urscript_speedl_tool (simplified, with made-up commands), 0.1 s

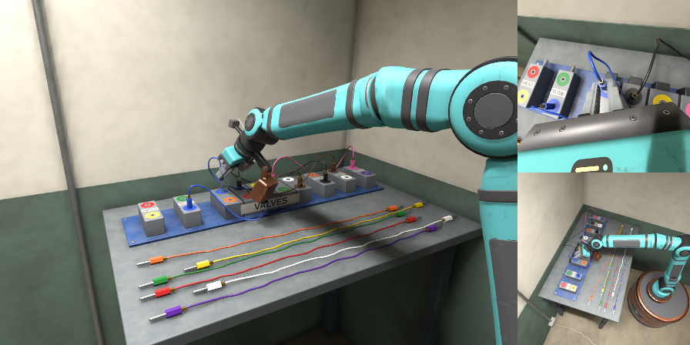R -107 336 972, -54 73 43, 62 0 79, 14. Base. Camera 452, 0 32 95, 100 0 0

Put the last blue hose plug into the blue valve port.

speedl(in_tool([-0.039, 0.003, 0.040, 0.00, 0.00, 0.00]), a=5)
rq_move(255)
set_base([0.000, 0.000, 0.00])
